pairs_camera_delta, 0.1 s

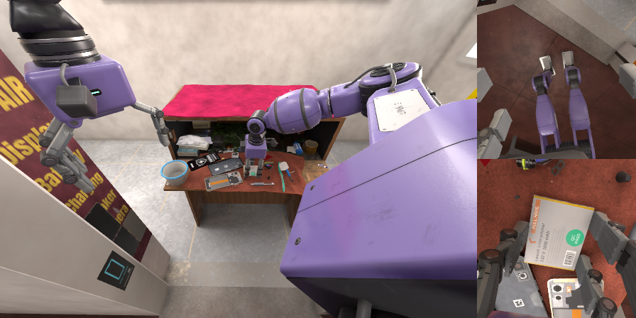R 64 43 750, -3 70 71, 0 71 -70, 62. L -206 1 309, 0 74 67, 71 -47 52, 128. Camera 1320, 0 -74 -67

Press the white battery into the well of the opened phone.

R: position x=+0 y=+0 z=+0 rotation rx=+0.0 ry=+0.1 rz=+0.0 grip=-6 | L: position x=+0 y=+0 z=+0
